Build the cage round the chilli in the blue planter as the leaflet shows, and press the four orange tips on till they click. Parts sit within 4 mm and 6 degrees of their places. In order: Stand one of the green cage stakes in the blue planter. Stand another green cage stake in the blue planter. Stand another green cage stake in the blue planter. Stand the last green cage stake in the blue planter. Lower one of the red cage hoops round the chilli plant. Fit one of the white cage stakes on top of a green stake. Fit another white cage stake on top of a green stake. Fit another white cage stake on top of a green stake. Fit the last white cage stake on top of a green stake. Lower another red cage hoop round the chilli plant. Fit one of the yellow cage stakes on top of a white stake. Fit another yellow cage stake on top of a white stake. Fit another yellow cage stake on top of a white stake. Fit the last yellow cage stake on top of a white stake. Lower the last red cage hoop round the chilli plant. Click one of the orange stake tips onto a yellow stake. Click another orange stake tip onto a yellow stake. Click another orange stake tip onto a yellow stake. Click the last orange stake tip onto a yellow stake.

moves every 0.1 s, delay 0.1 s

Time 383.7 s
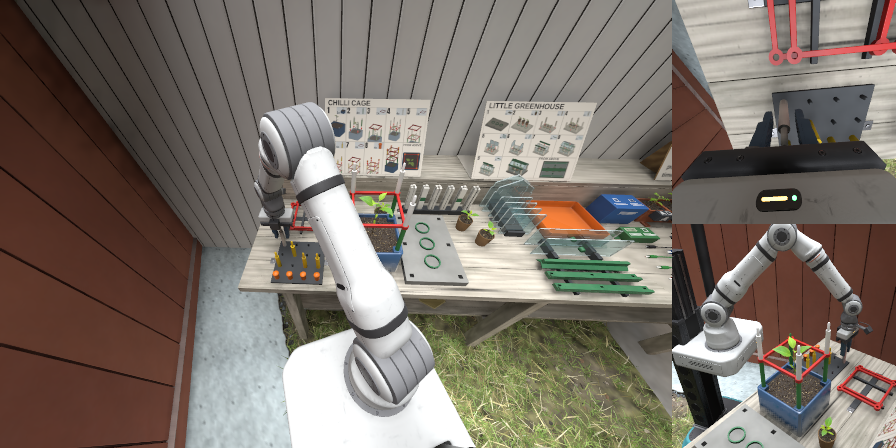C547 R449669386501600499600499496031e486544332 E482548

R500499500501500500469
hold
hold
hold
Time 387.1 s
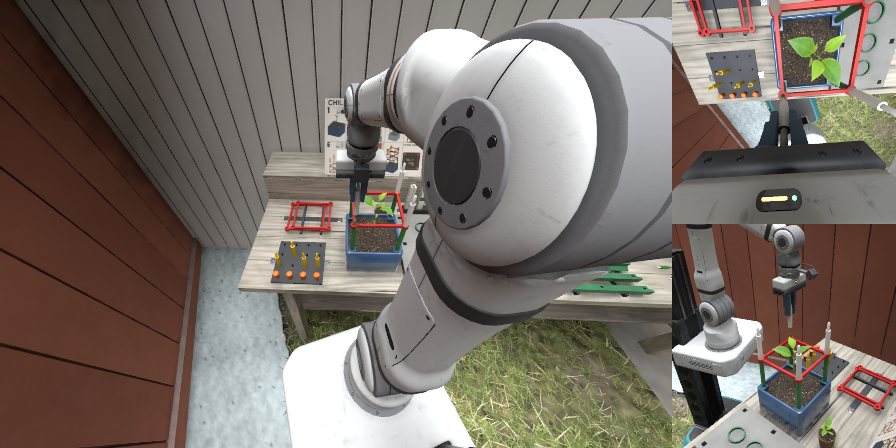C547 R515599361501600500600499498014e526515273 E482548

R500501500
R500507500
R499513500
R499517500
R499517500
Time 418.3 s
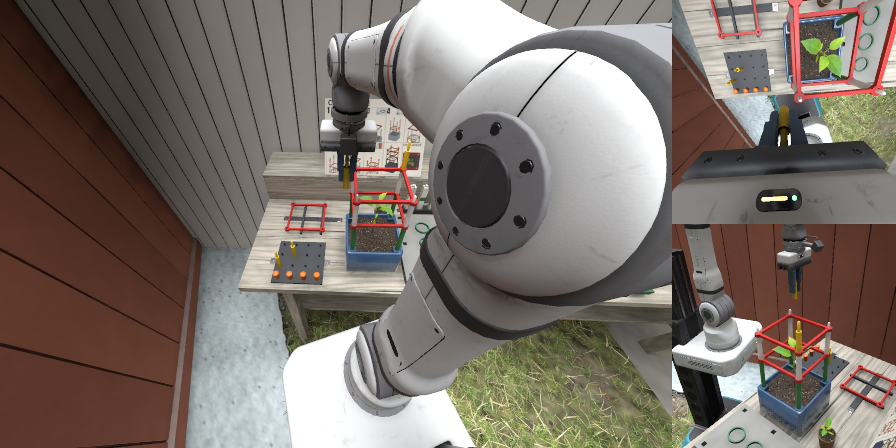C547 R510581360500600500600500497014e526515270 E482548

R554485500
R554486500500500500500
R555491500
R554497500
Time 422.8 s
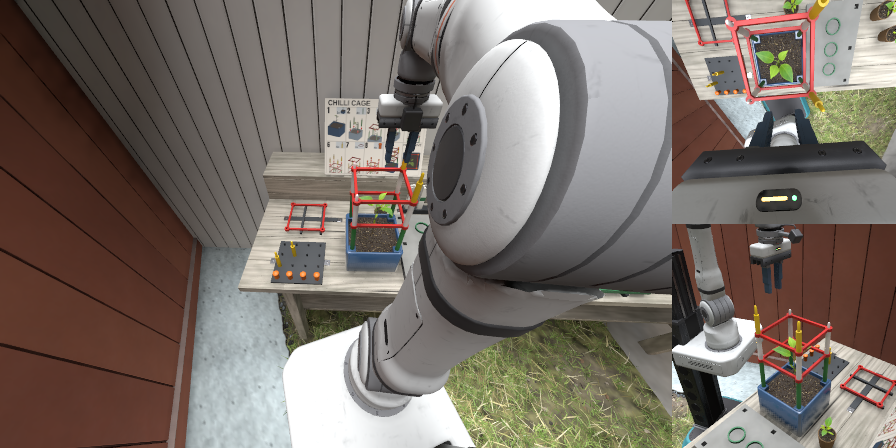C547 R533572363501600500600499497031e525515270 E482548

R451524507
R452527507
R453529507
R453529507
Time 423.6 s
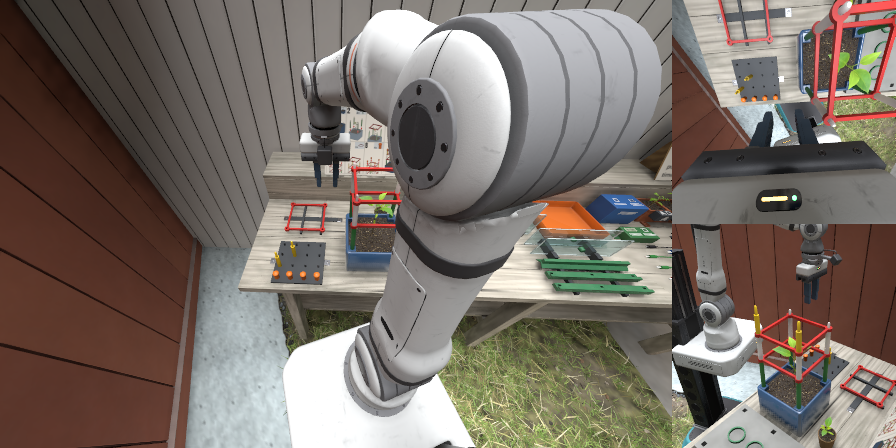C547 R493595369501600500600499497031e523515282 E482548

R460538506
R462541506
R466544505
R469545504
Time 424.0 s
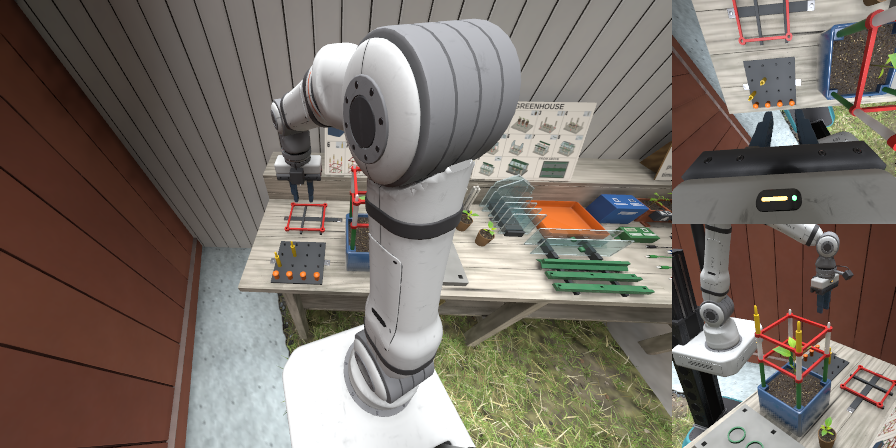C547 R476611371501600499600499497031e516517293 E482548

R473548504
R476550504
R481552503
R485553502501501501500
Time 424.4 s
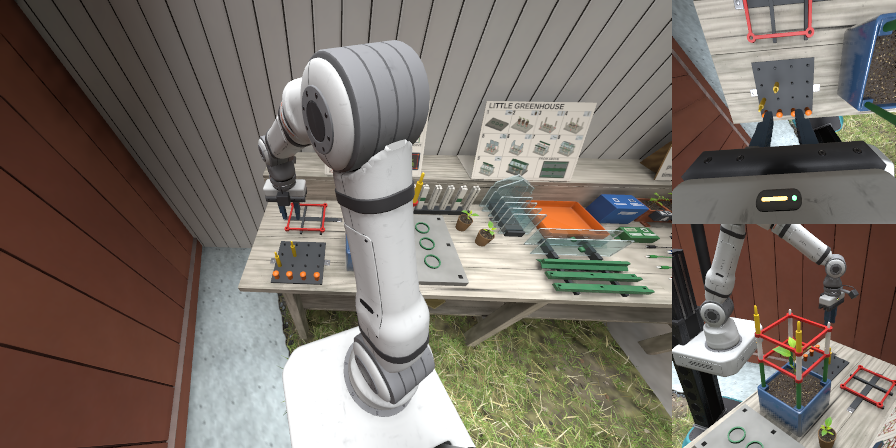C547 R465631373501600499600499497031e507522305 E482548

R490550501
R494546500
R497535500
R499524500
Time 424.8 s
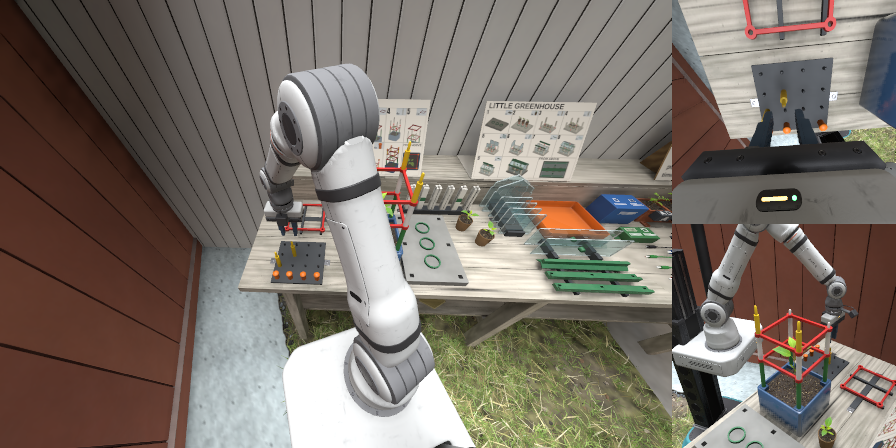C547 R461652373500600500600500496031e498529316 E482548

R500512500
hold
hold
hold
R501507499
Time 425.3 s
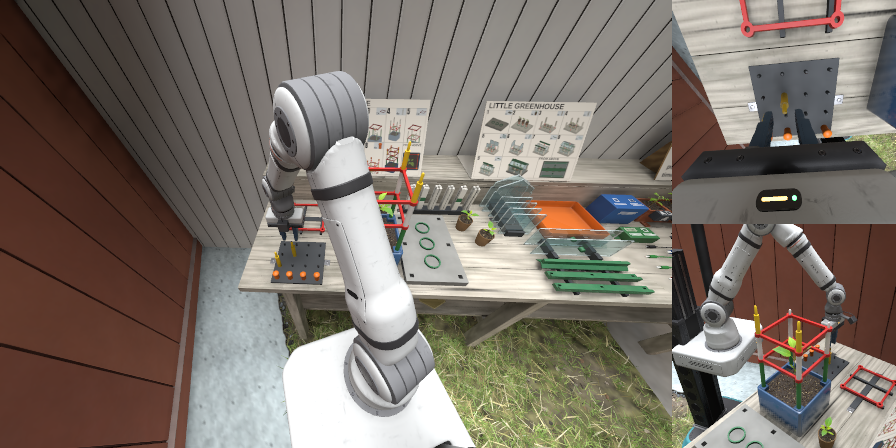C547 R460656373500600500600500496031e496531319 E482548

R501515499
R501522499
R500526500
R501529499
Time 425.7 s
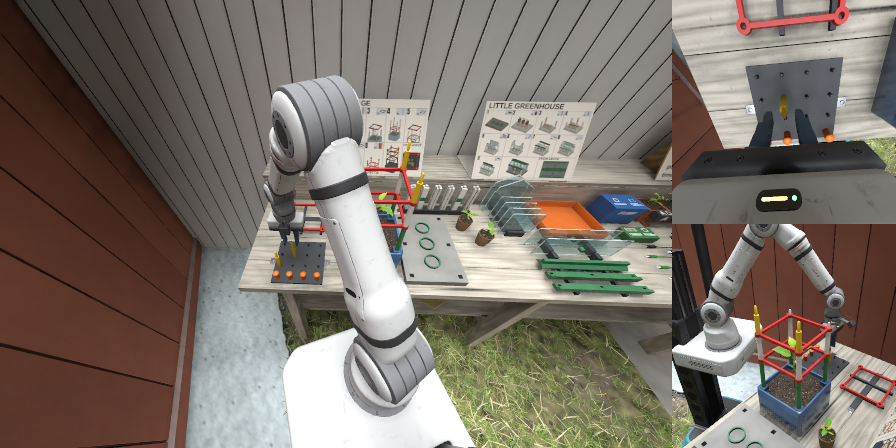C547 R461662373500600500600500496031e494533322 E482548

R500529499
R500523500
R500516500
R501508500
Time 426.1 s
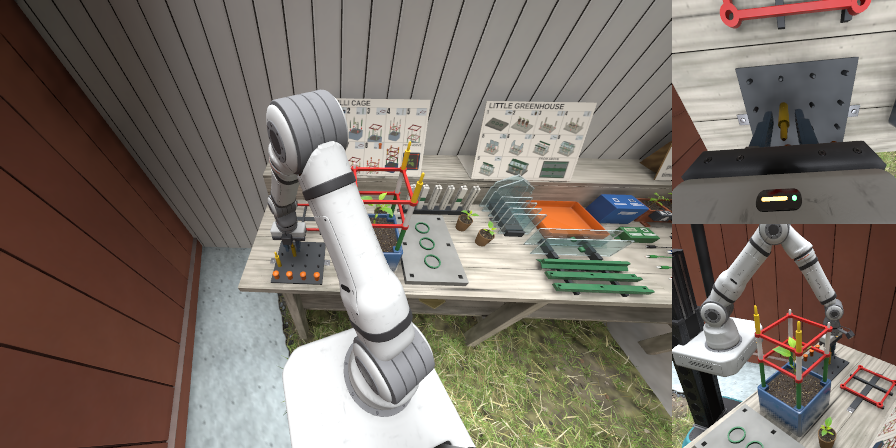C548 R461673373500600500600500496031e490539328 E482548

hold
hold
R500499500500500500469
hold
hold
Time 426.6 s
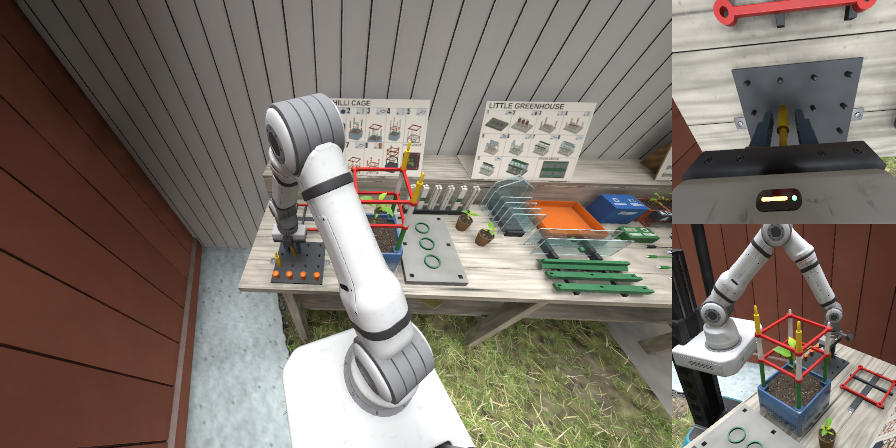C547 R461675373500600500600500496031e490540329 E482548

R500500499
hold
hold
hold
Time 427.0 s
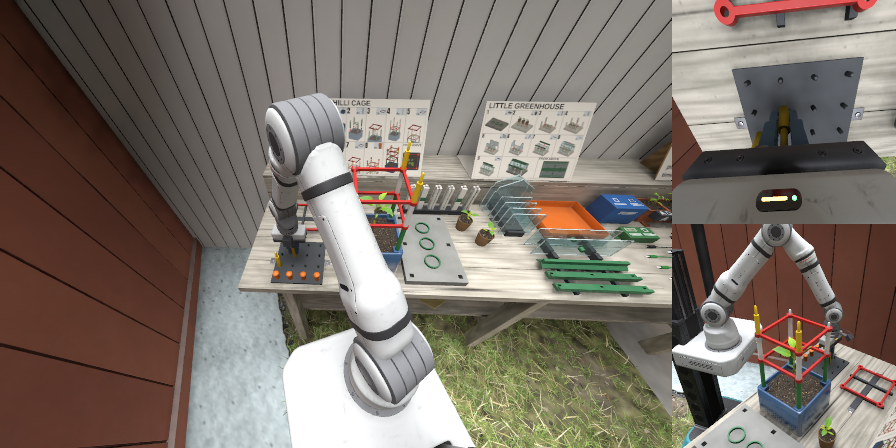C547 R461675373500600500600500496014e490540329 E482548

hold
R500492500
R500483500
R500470500
R500461500
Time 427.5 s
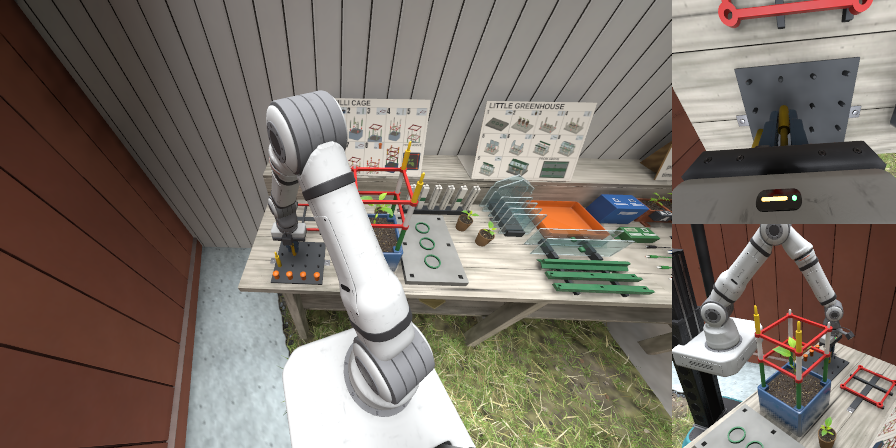C547 R461672373500600500600500496014e491538327 E482548

R502452501
R503448502
R505446503
R507447504
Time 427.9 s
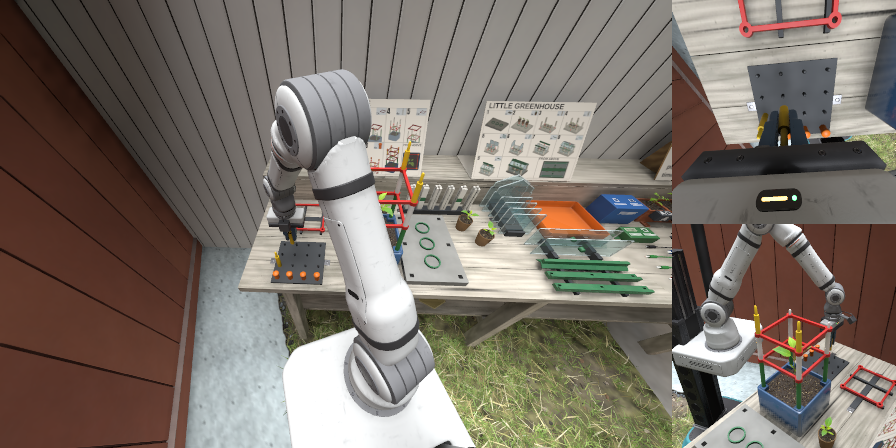C547 R461653373500600500600500496014e498530317 E482548

R509447505499499500500
R511448505
R514449507
R517450508
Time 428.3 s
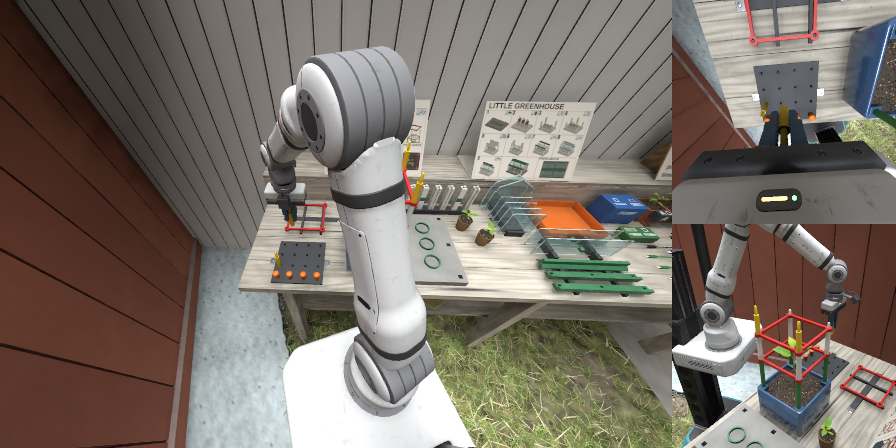C547 R465630375500600500600500497014e506523307 E482548

R521452510
R525454512
R528457514500499499500
R531459515
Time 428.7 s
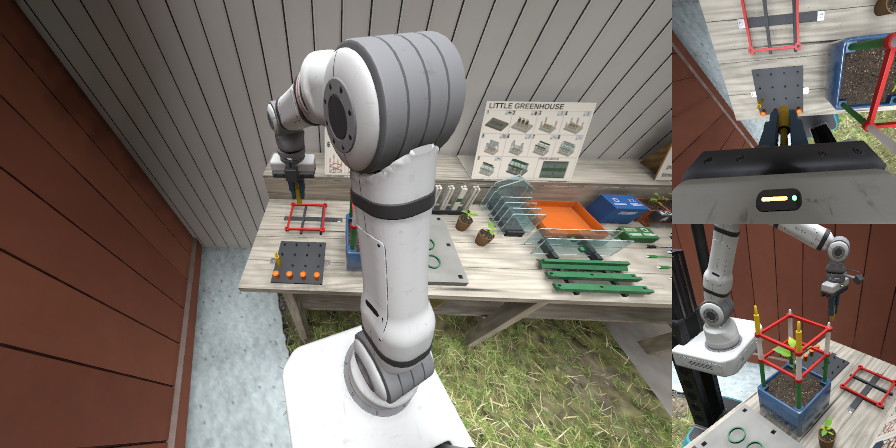C547 R474609379500600500600500497014e513520301 E482548

R535463516
R538466517500500500500
R539468518
R540469519
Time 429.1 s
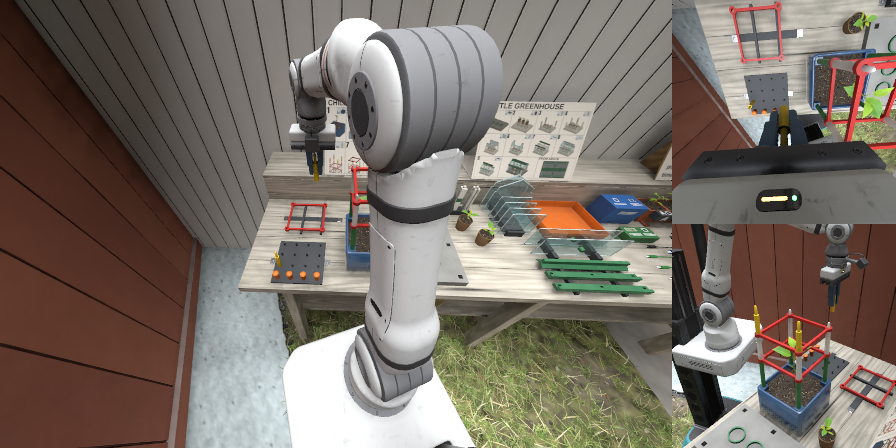C547 R489593386500600500600500497014e517519299 E482548

R541471520
R541475519
R537483517500499500500
R531493514
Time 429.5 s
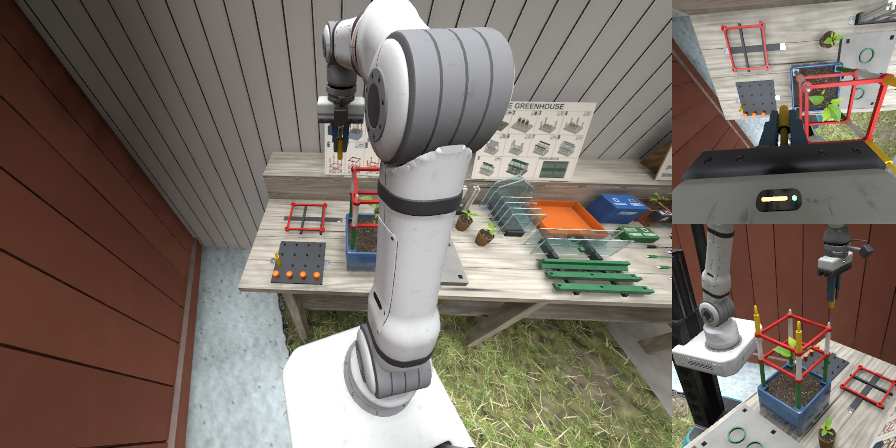C547 R506581394500600500600500497014e521519302 E482548

R520504509
R509510504
R502508501
R501503501
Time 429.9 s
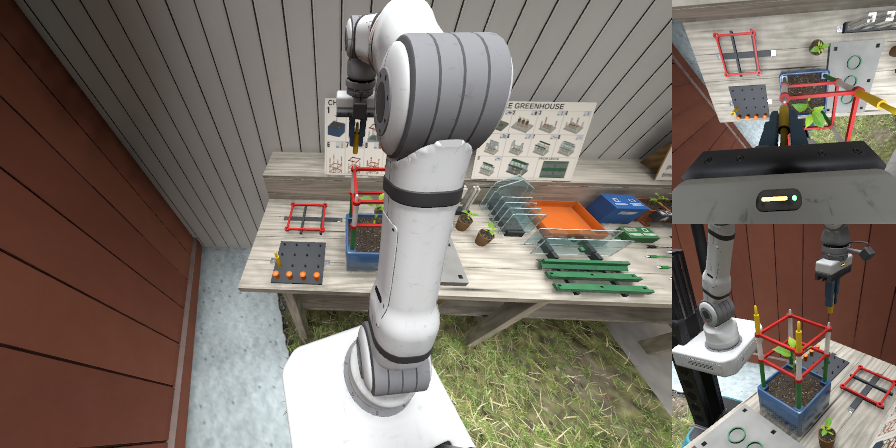C547 R515581398500600499600500498014e523520306 E482548

hold
hold
R499507499
R499513498
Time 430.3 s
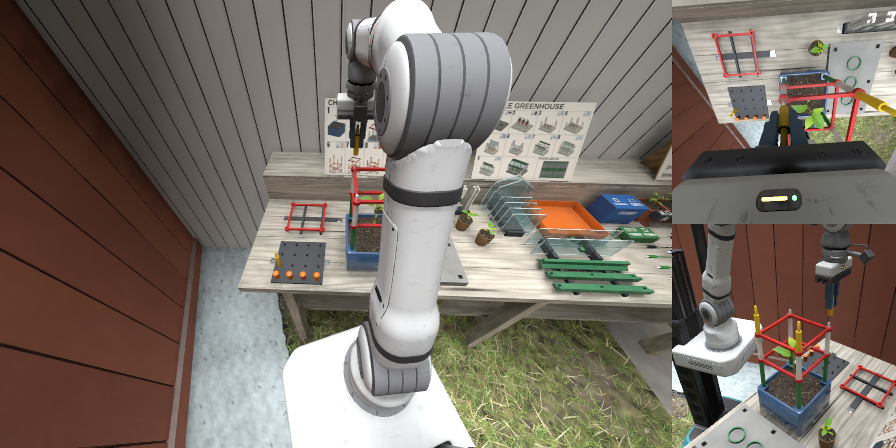C547 R516582398500600500600500498014e523520306 E482548

R500517498
R500516499
R500515500
R500512500
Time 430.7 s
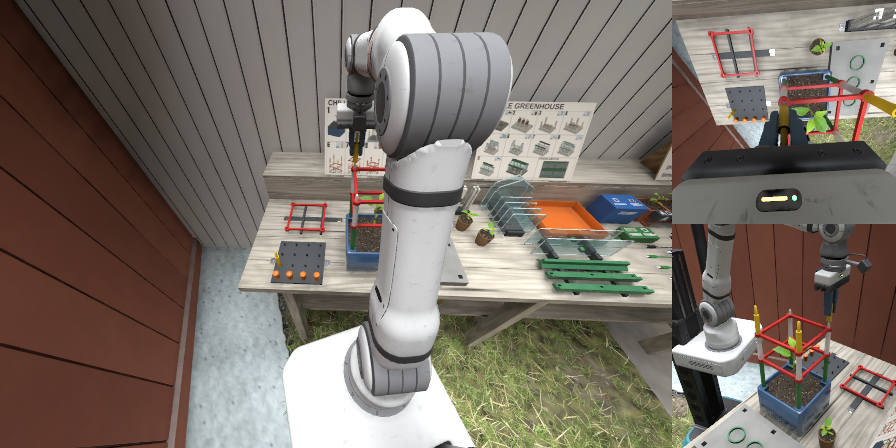C547 R515588398500600500600500498014e523520306 E482548

R500510500
R500509499
hold
R500502500
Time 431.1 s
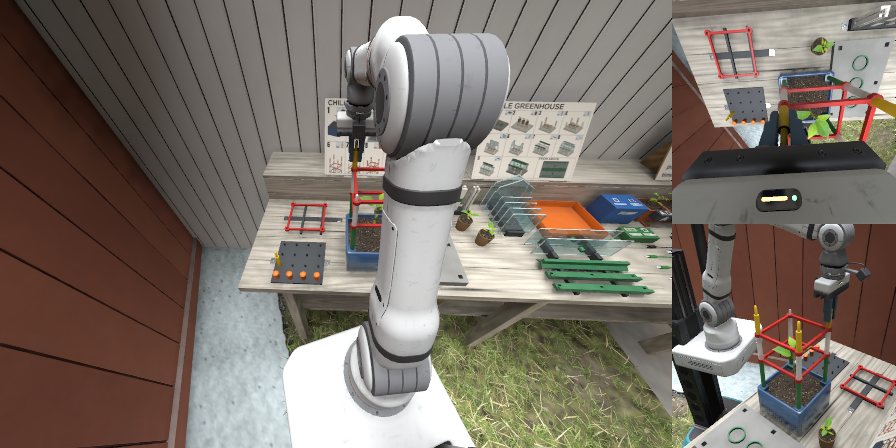C547 R515593397500600500600500498014e523521306 E482548

hold
hold
R500500500500500500500
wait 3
R500500500500500500517
hold
hold
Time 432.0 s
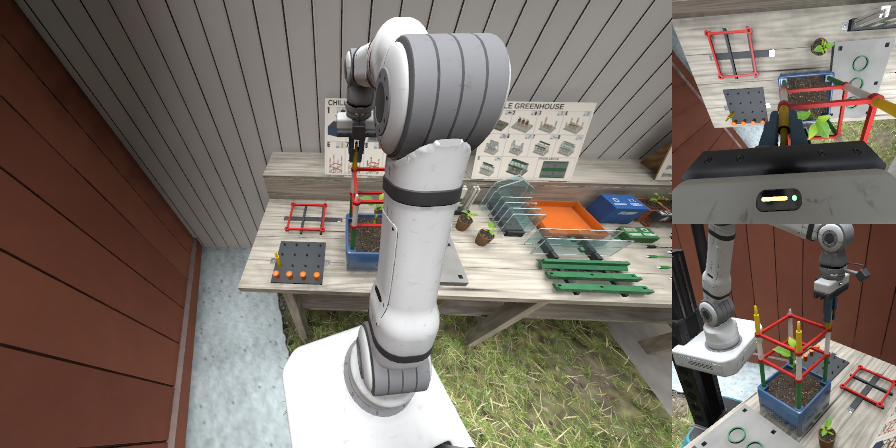C547 R515593397500600500600500498014e523520306 E482548

hold
hold
hold
R500497500
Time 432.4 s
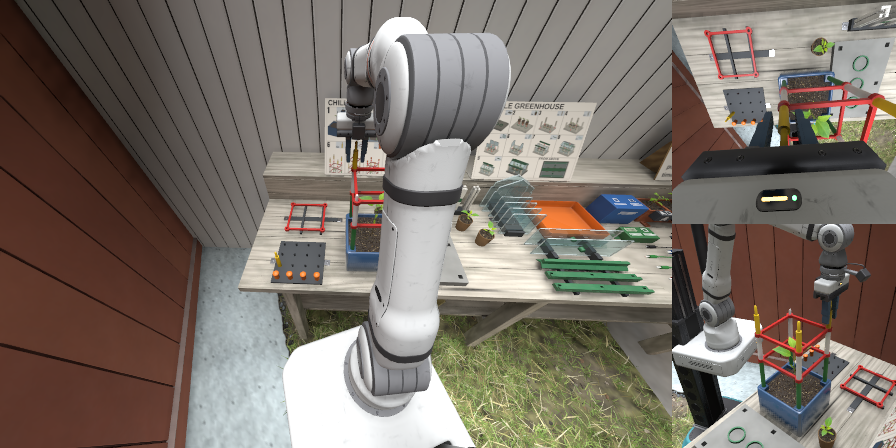C547 R515593397500600500600500498031e523520306 E482548

R500491500
R500482500
R500472500
R500464500
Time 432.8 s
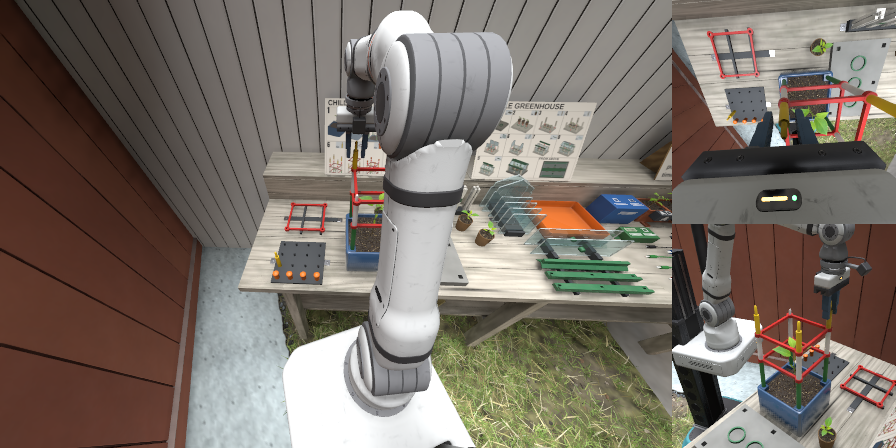C547 R515588397500600500600500498031e523520306 E482548

R498460499
R493463496
R483473491
R473487486
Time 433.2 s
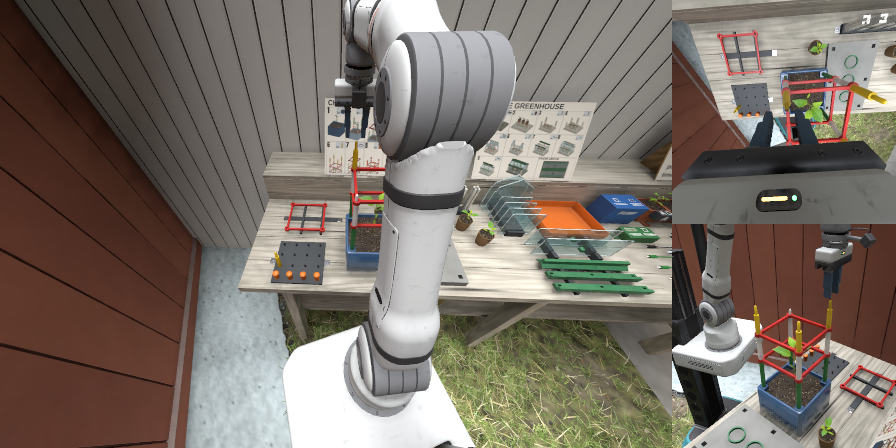C547 R513572396500600500600500498031e523520305 E482548

R464503481
R460516478
R459524477500501500500
R460529478
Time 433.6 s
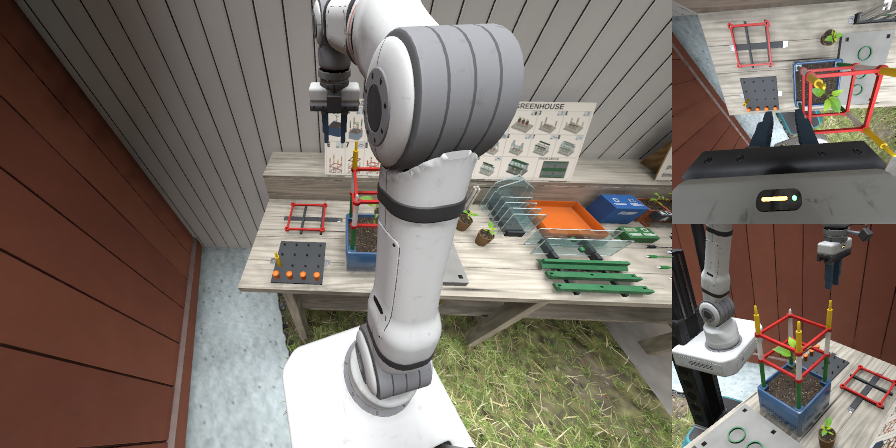C547 R498575388500600500600500498031e520518299 E482548

R461531479
R462532479
R462533479
R463535480
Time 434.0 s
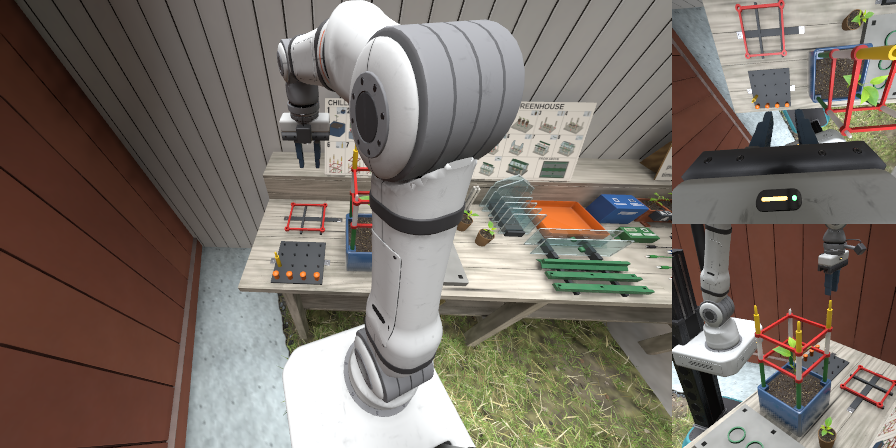C547 R481588379500600500600500497031e517518295 E482548

R465536481
R466537482
R468539482500501500500
R470542483
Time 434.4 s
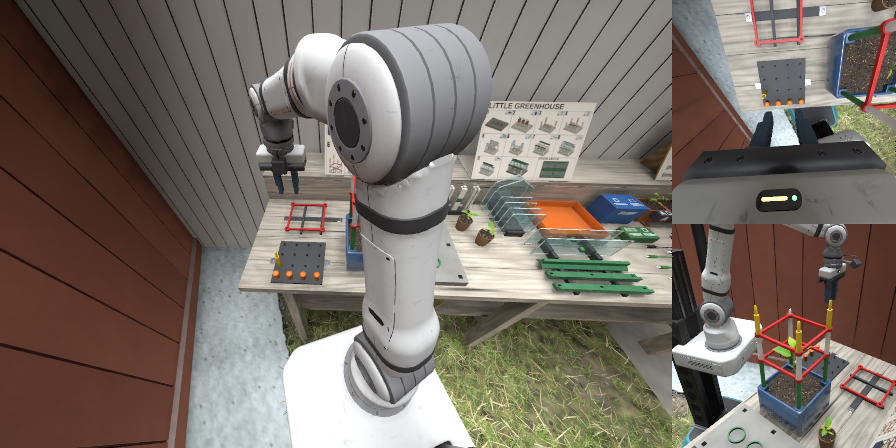C547 R466604371500600500600500497031e513518295 E482548

R473544485
R476545487
R479547488
R482549490
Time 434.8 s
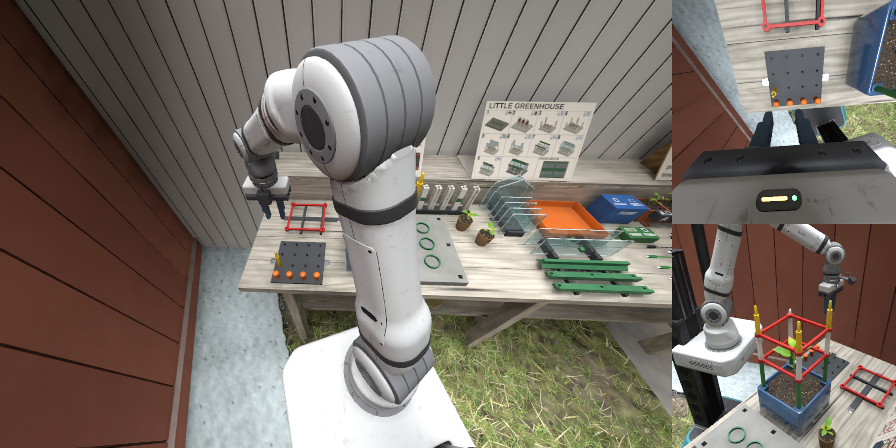C547 R454626365501600500600499497031e504522302 E482548

R485551492
R489551494
R493547495500501501500
R496540497
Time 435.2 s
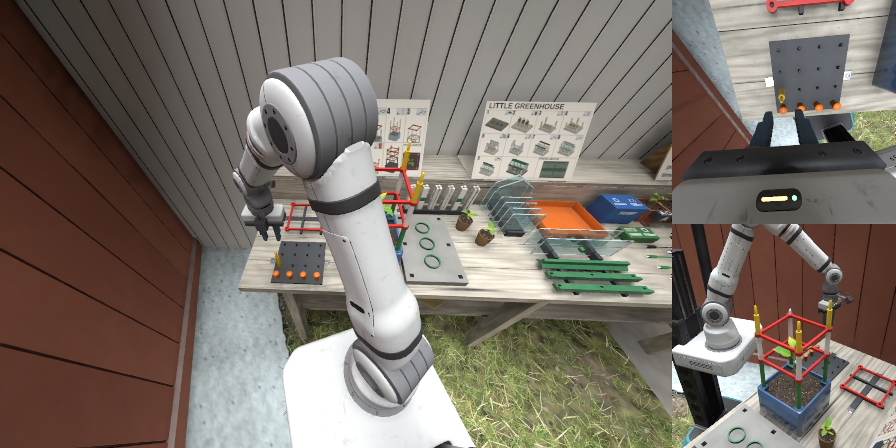C547 R449645362501600500600499496031e496526308 E482548

R498529499
R500517499500500500500
R500507499
hold
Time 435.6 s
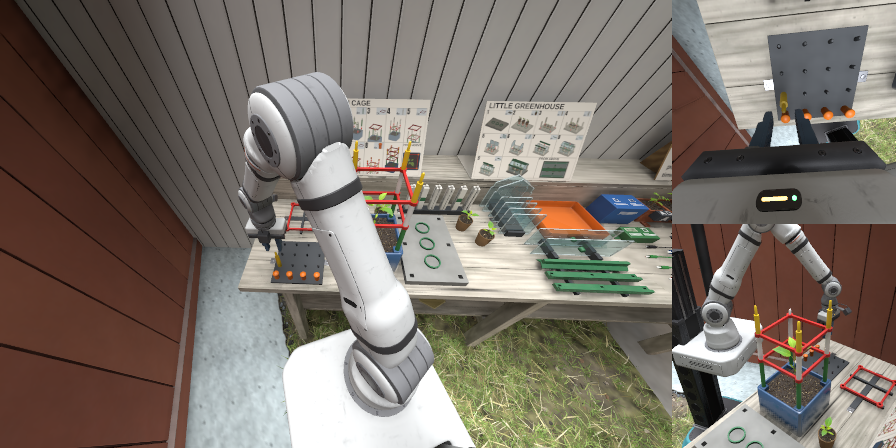C547 R448656362500600500600500496031e491530313 E482548

hold
hold
hold
R501506500
R501514500
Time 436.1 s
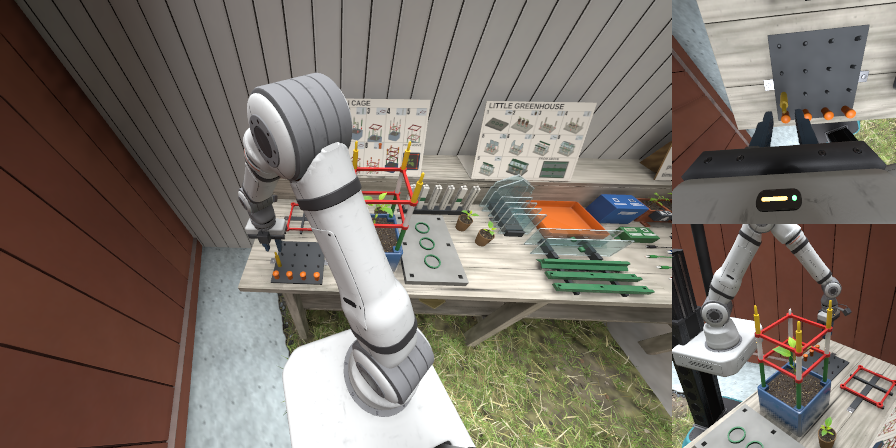C547 R448656362500600500600500496031e490530314 E482548

R500522500
R500527500
R500529500
R500529500
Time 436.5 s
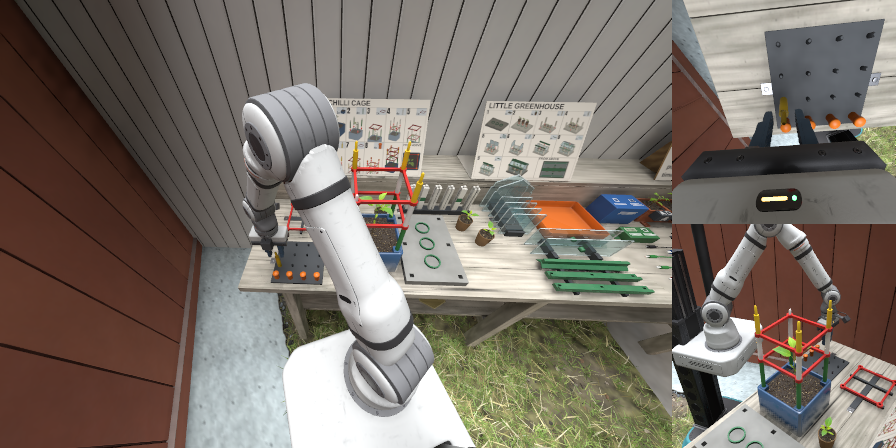C547 R448666362500600500600500496031e487534318 E482548

R500523500
R500516499
R501508499
hold
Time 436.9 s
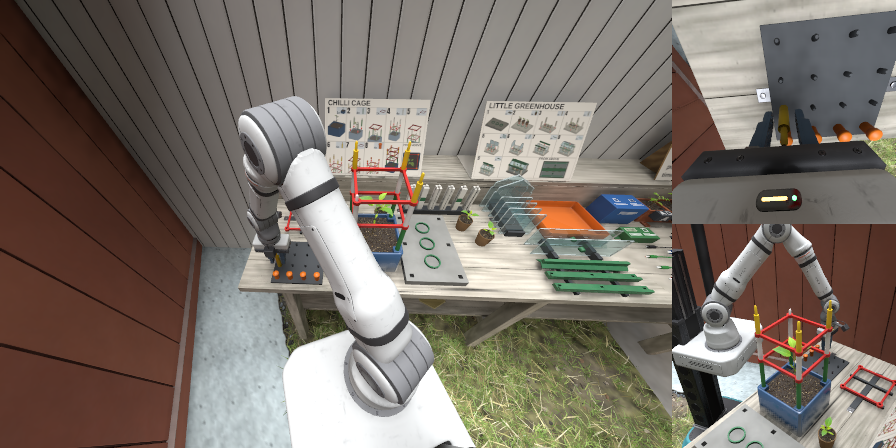C547 R448675362500600500600500496031e483539323 E482548

hold
R500499500500500500469
hold
hold
hold
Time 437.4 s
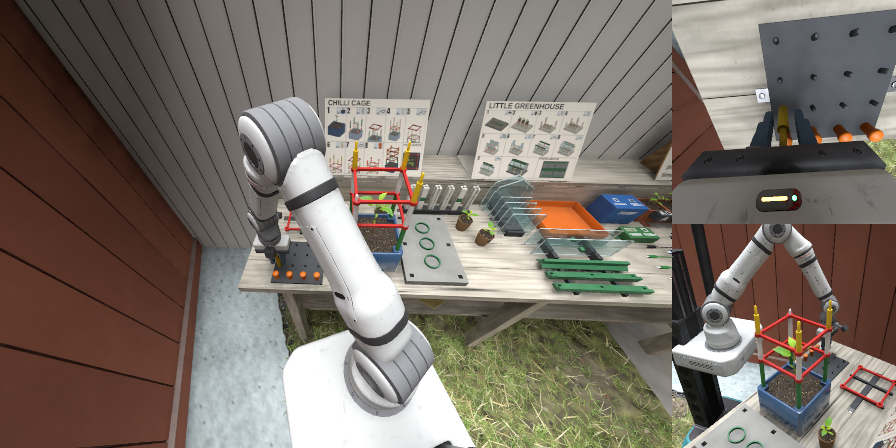C547 R448675362500600500600500496025e482539323 E482548

hold
hold
hold
hold
R500492500
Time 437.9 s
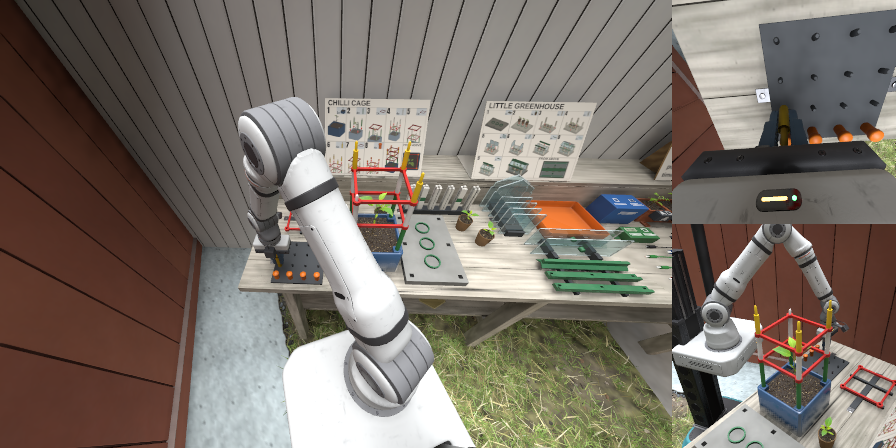C547 R448675362500600500600500496014e482539323 E482548

R500482500
R500469500
R501459500
R503452500
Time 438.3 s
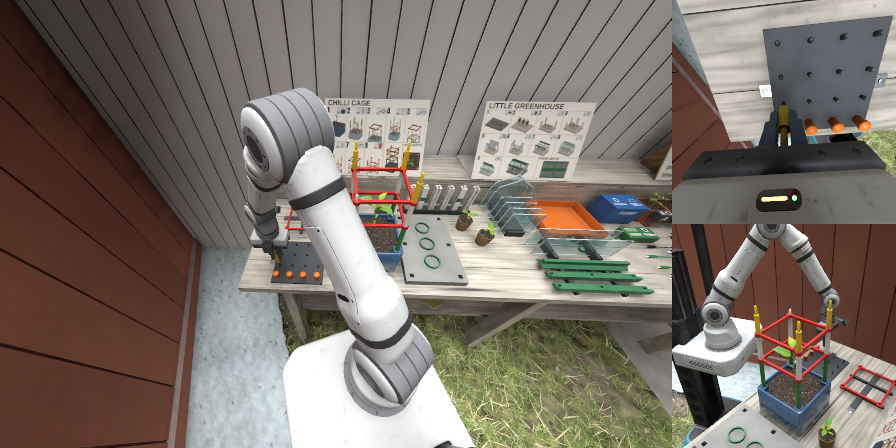C547 R448666362500600500600500496014e485536319 E482548

R505447500
R507446501
R509446500500499500500
R513447500
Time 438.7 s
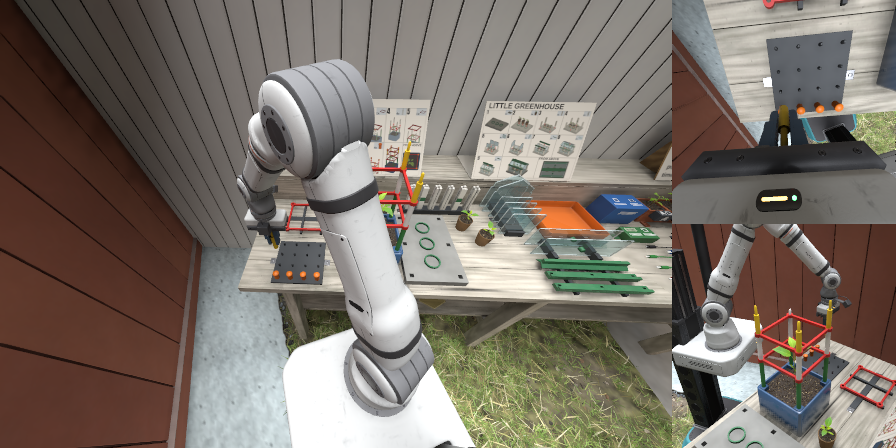C547 R451643362500600500600500496014e496526309 E482548

R517448500
R521450500
R524451500
R528453499
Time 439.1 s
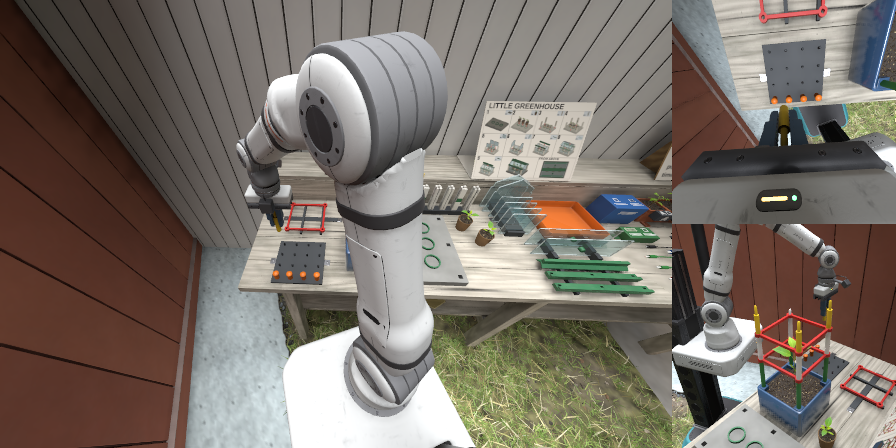C547 R459622361500600500600500497014e507520298 E482548

R532456500
R536459500
R539462500499499499500
R541465499
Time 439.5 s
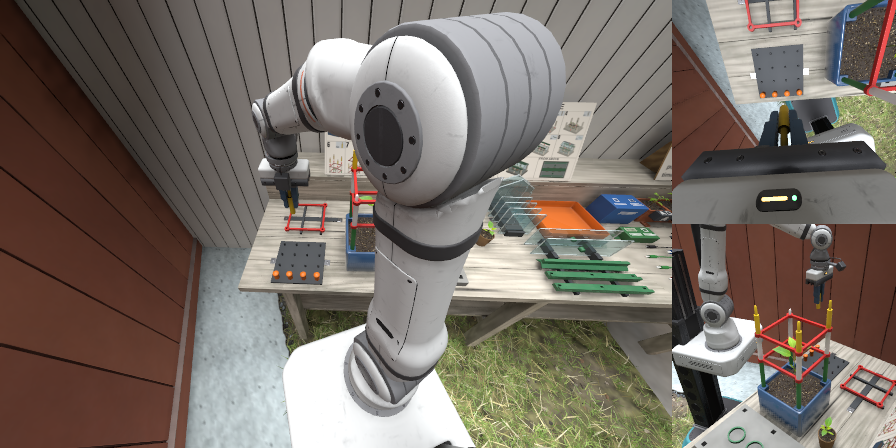C547 R473603361500600500600500497014e518516287 E482548

R543467499
R544468500
R545468500
R546471500500500500500
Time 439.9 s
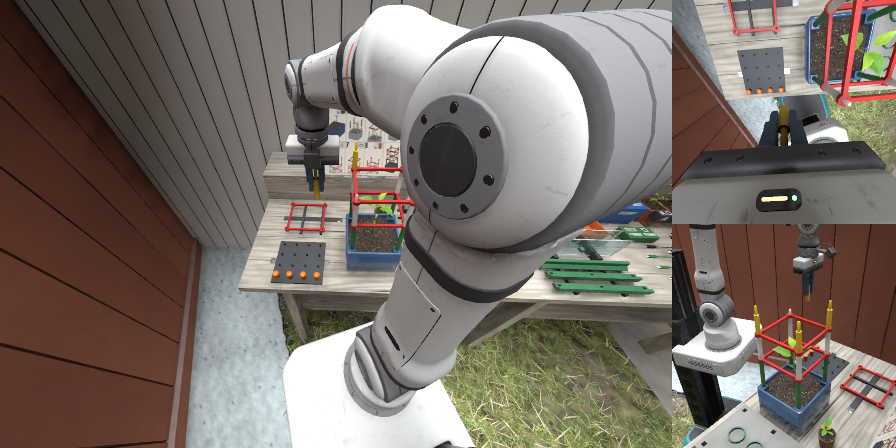C547 R491589361500600500600500497014e524515277 E482548

R547474500
R544482500
R537492500
R524503500500499499500
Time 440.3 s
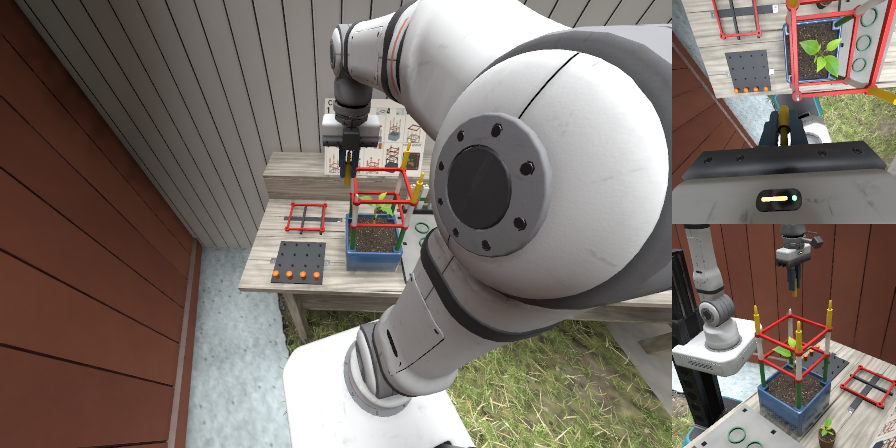C547 R510579360499600500600501497014e526515270 E482548

R512510500
R504508501
R501503501
hold
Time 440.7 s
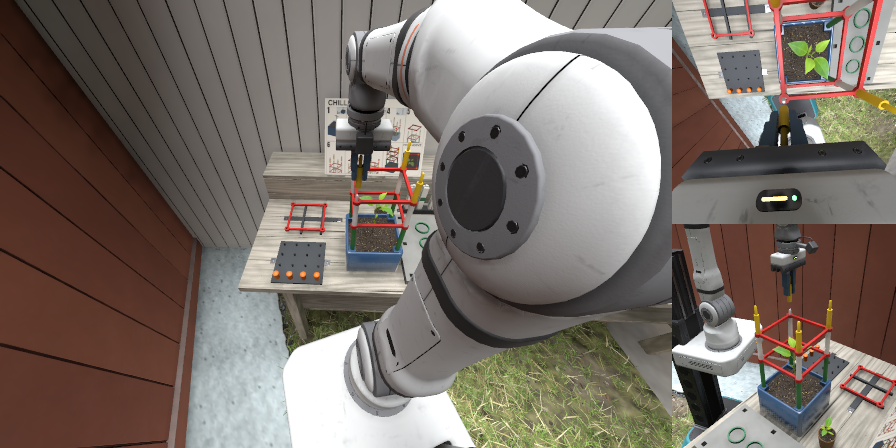C547 R515582360500600500600500498014e526515269 E482548

hold
R500507501
R500514501
R500518501
R500517501
